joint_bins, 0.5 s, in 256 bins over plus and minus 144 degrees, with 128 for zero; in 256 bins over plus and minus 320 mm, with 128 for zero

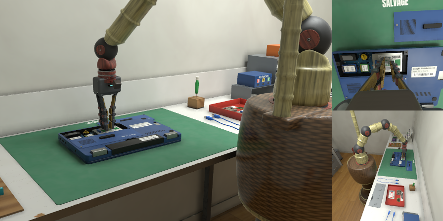R joints -32 35 34 70 0 41 34, 589 349 46, 0 0 -100, -4 -100 0, 16. Torso joints 260. Base. Camera -498 965 448, 74 -61 -27, -63 -78 2

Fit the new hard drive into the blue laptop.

128 129 129 128 128 126 128 31 128 128 128 128
